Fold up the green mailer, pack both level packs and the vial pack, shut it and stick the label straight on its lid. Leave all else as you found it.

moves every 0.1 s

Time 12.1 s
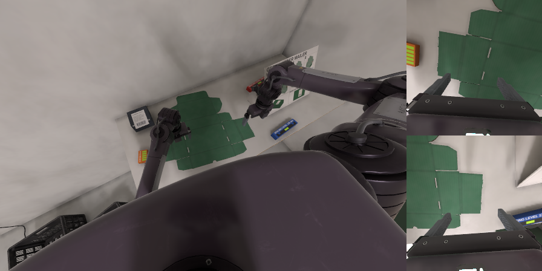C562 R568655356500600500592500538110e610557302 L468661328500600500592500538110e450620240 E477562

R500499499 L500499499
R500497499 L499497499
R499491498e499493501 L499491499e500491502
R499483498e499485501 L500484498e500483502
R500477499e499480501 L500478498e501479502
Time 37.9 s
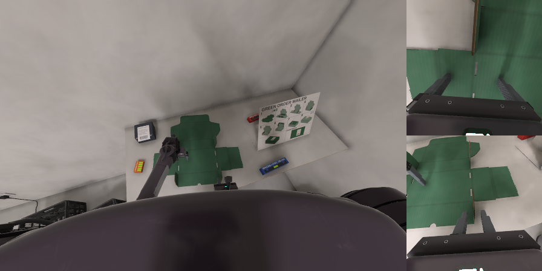C558 R526697300496573568600499507030e582610211 L459708333500600500600500507109e447623249 E495559

R499508508 L499514499
R499505505
hold
hold
hold
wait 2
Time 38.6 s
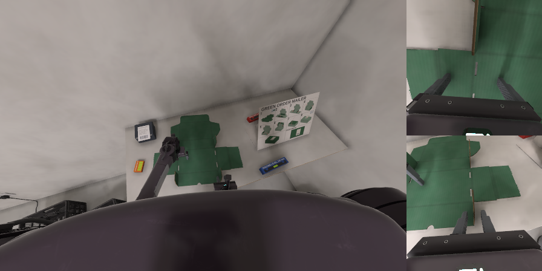C558 R525698302496573568600499507030e580612214 L459708335500600500600500507109e447622251 E495559

R499500503
R498500505
hold
hold
hold
R499501502500500500493
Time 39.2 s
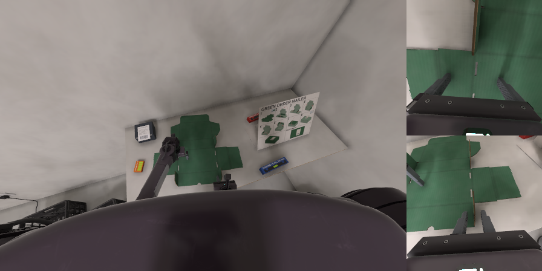C558 R525698303496573568600499507030e580612214 L459708334500600500600500507109e447622251 E495559

hold
R499500502 L499514499
hold
hold
R499500502499500500493
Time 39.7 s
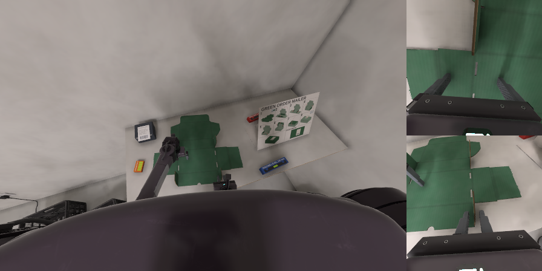C558 R525698303496573568600500507017e580612214 L459708334500600500600500507109e447622251 E495559

hold
R500501502500500500494
hold
R499501502500500500497
R499500502
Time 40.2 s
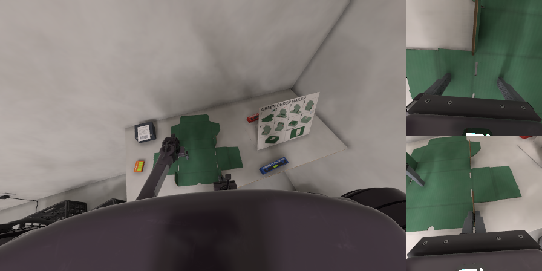C558 R525698303495573568600500507004e580612214 L459708334500600500600500507109e447622251 E495559

R500500502500500500497
hold
hold
R502499504
R501496507
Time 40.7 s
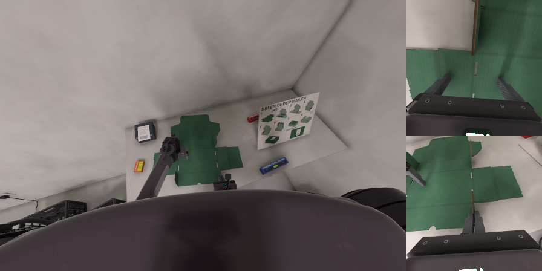C558 R525698303494573568600501508002e581612215 L459708334500600500600500507109e447622251 E495559

R500492512500500499500
R499487519
R497487524494501499500
R495490526480501498500
R494493527470501498500
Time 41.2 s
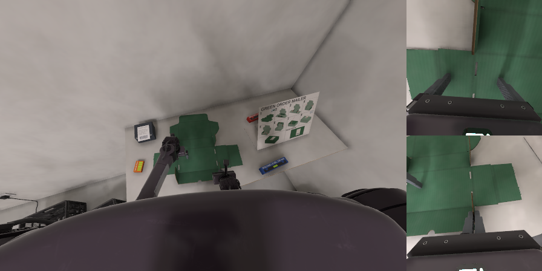C558 R524694311497587549600499508003e579615219 L459708335500600501600500510109e447622252 E495559

R494497527467501498500
R495503526466501497500
R496509524465502497500
R494512522471502497500
R494516520485501499500
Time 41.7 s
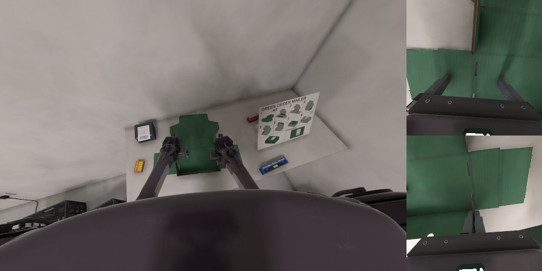C558 R523694323501600493600499508003e555624242 L459708335500600501600500510109e447622251 E495559

R495517517495501500500 L499514495502503500500
R496517513 L499513495507503501500
R496514508 L498513496513503501500
L498512496521503502500
L498511497525503503500
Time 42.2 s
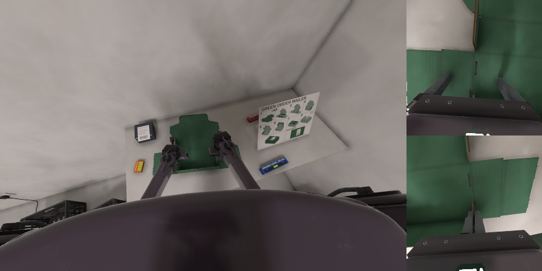C558 R523698329501600491600500508002e550624251 L459708335497596527600500509109e445624240 E495559

R497506498 L498510497525503503500
L498510497518503502500
L498512496508502501500
hold
L499512493
hold
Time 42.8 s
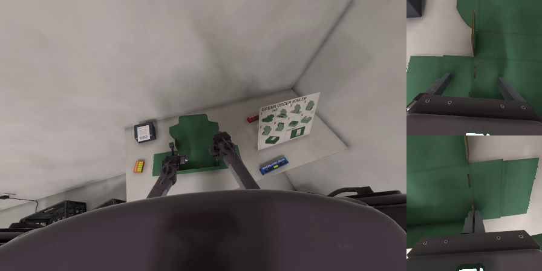C559 R523698328501600491600500508002e550624250 L459707335496589546600500507109e442624229 E495559

R499499499500500500500
hold
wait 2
R499500499500500500534
R499500502 L499513492
R497501514504500500500 L499514492
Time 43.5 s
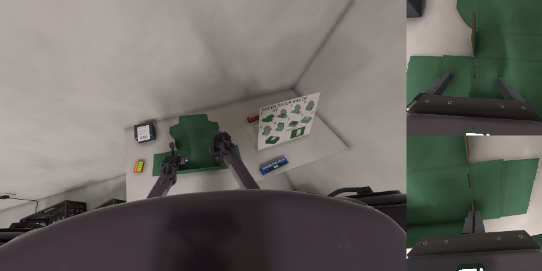C559 R523698328501600490600500508002e550624250 L459707335497589546600500507109e442624229 E495559

R495503531508500501500 L499515492
R493503548510500501500 L499516493
R493501558511499501500 L499517493
R494499562513499501500
R495499560513499501500
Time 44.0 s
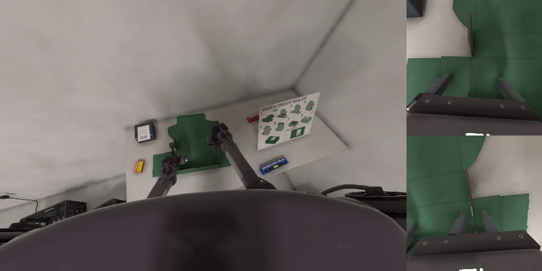C559 R520699354499600509600500509036e547620266 L459707335496588547600500507109e442624229 E495559

R496499550511499501500
R497499538508499501500
R498499521
R499499507502500500500
hold
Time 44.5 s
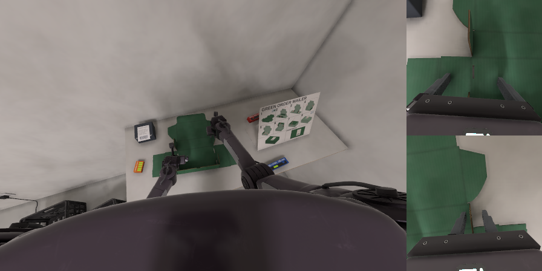C559 R519699371498598520599500511036e545615278 L459707335496588547600500507109e442624229 E495559

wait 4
R500501499
hold
hold
hold
R499500500500500500493
hold
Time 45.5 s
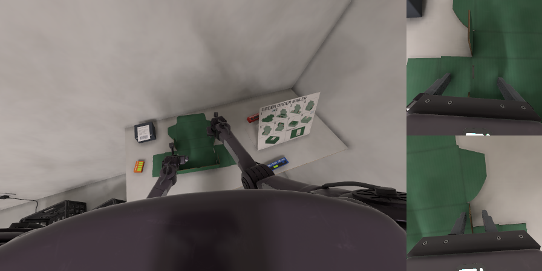C558 R519699371498598521599500511036e545616278 L459707335496588547600500508109e442624229 E495559

hold
hold
R500500500500500500493
hold
R500500500500500500493
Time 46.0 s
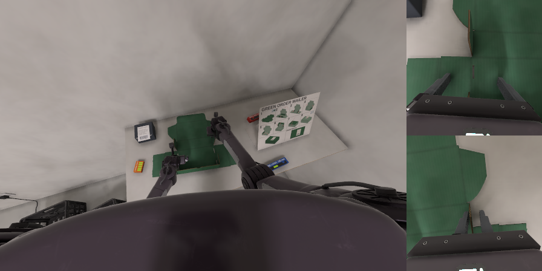C558 R519699371498598521599500511018e545616278 L459707335496588547600500507109e442624229 E495559

hold
R499500500500500500493
hold
R500500500500500500496
hold
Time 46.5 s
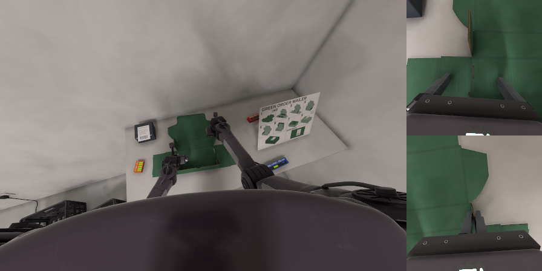C558 R518699370497598521599501511007e545616278 L460707335497588547600500507109e442624229 E495559

R503500500500501499497 L499517493
hold
R505499500
R505496498
R505492493500501498497
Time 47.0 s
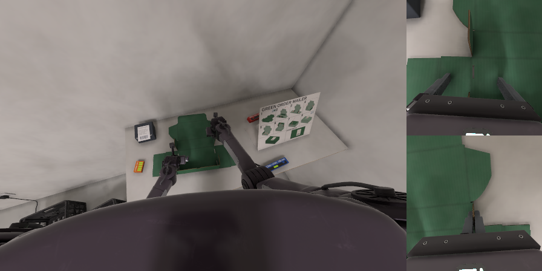C559 R518698369496598520599501511003e545616276 L460707335498588547600500506109e442624229 E495559

R505488487
R505487481
R503488476
R503493475507500500500
R501498475521499502500
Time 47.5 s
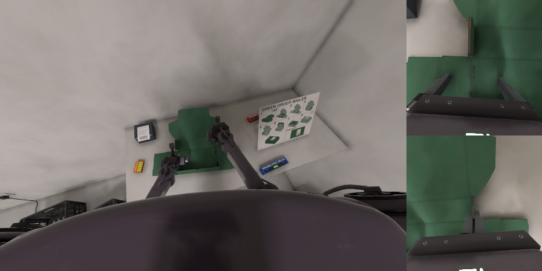C559 R520694359498595532600499510003e550622262 L460707334500588547600498504109e441624227 E495559

R500501473531499504500
R499502472534498505500
R498504471527498503500
R498508470512498501500
R497512472
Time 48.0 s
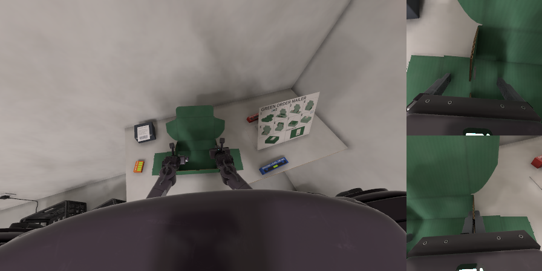C558 R521695348494570571600500508003e563623237 L460707335498588547600500505109e441624229 E495559

R497516474
R497514480
R496510488
hold
hold
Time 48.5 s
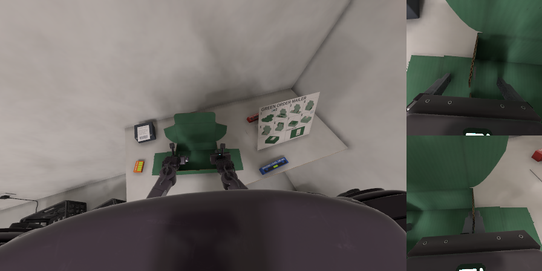C558 R522698343494570571600500509002e564622233 L460707335498588548600500505109e441624229 E495559

hold
L496510494
L496503490
L498494473500500500500
L501487459502502500500
L501493467
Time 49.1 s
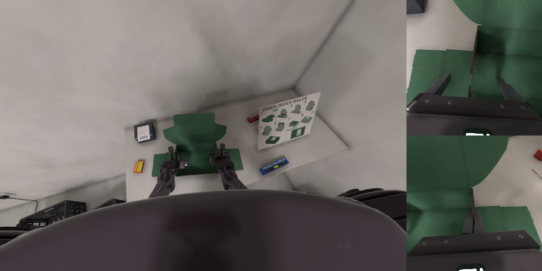C559 R522698341493571570600500510002e565622231 L460704325498589546600500504109e439622218 E495559

L500502487
L500505499501500500500
hold
hold
hold
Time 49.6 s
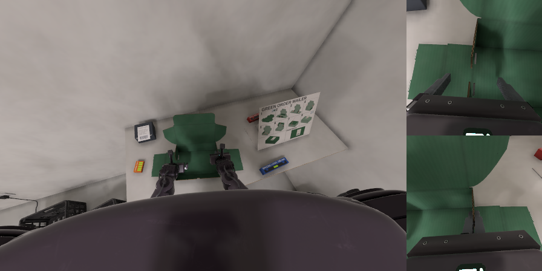C559 R521698341493572569599500510002e565622232 L460703323498588547600500504109e438621217 E495559

L498504501501499500500
L497504504501498500500
L498506504
L499508502
L500510503
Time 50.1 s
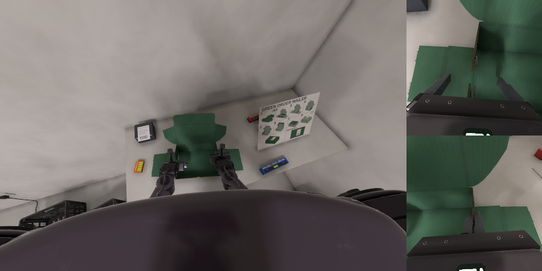C558 R521698341493572569599500510002e565622232 L459704325497588547600500505109e439622219 E495559

R499503499 L499512505502500500500
L499513507
L499515506
L499515505
L499515503503500500500
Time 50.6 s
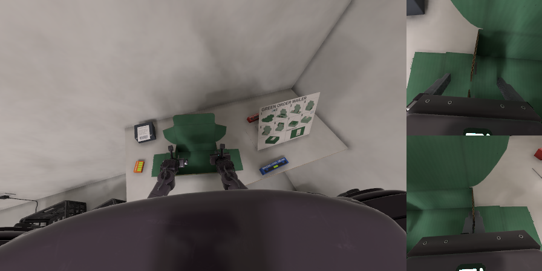C559 R521698341493572569599500510002e565622232 L459706331497588547600500506109e440623224 E495559

L499514500
L499510497
hold
hold
R501507496
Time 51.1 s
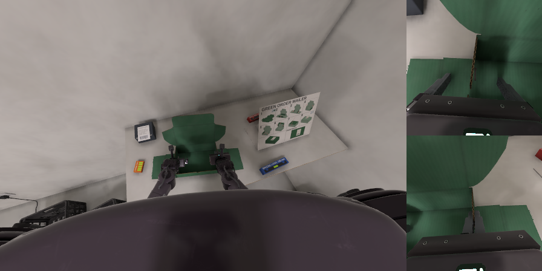C558 R521698341493571570599500511002e565622232 L459707332497588548600500506109e441623225 E495559

R501511492
R501515489
R500517488497501499500
R500514491
hold
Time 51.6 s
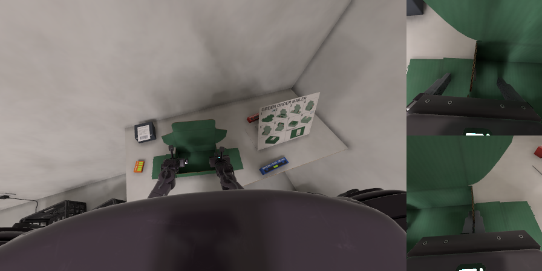C558 R521701339493570571600500510002e564622231 L459707332497588548600500506109e441623226 E495559

hold
R501514491497500500500 L499505494501498500460
R501517490496500500500 L500501492502496500460
R502520488 L500500495504497500460
R502522487496500500500 L501500498506499501460
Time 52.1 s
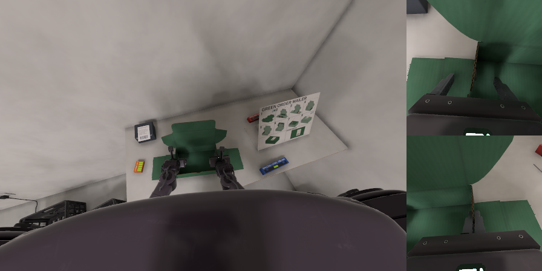C558 R521701339493571570600500510002e564622231 L459706331496587550600500509085e442623224 E495559

L501501499505500501460
L501502498503500500460
R503521487 L500503497502500500460
L500502497501500500460
L501502497501500500460
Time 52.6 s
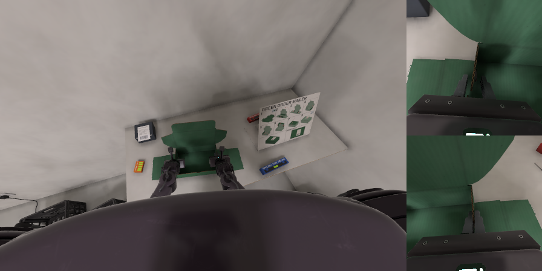C559 R521701339493572569600500510002e564622231 L459706331496585552600500509023e441623223 E495559

L501502497501500500470
L500503497
hold
R500500500500500500500 L501503498501500500500
hold
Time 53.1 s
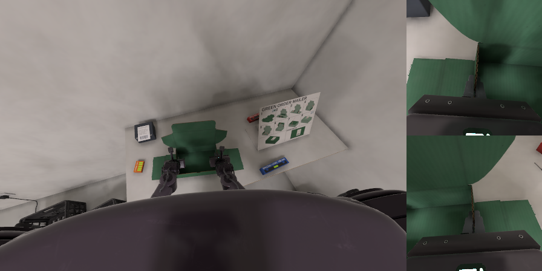C559 R521701339493573568600500510002e564622231 L459706331495585552600500510002e441623223 E495559

hold
hold
hold
R500499499500500500500
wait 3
R500502499500500500540
R501510494499500500540
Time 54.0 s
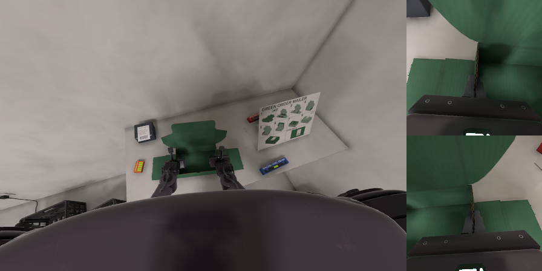C559 R521701338493573568600500510002e564622231 L459706331495585552599500510002e441623222 E495559

R502518489498500500540
R502520488498500500540
R503518489498500500540
R502512494500500500535
R502510494
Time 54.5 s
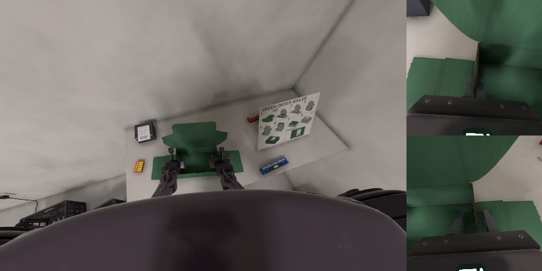C559 R521704337493575566600500510042e564622231 L459706330495585552600500509002e441623223 E495559

hold
hold
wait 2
R502508495
R502506495
R502500495
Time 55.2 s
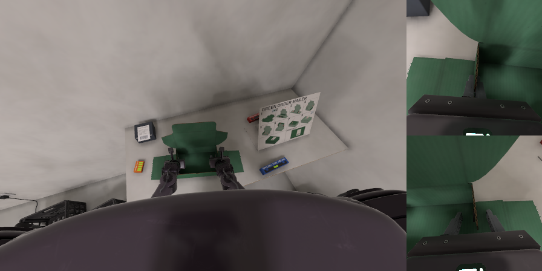C559 R521704337493575565600500510055e564622231 L459706330495585552600500509002e441623222 E495559

R502493495
R502479496
R504466498502500501500
R516460498496499502500
R530460499491499504500
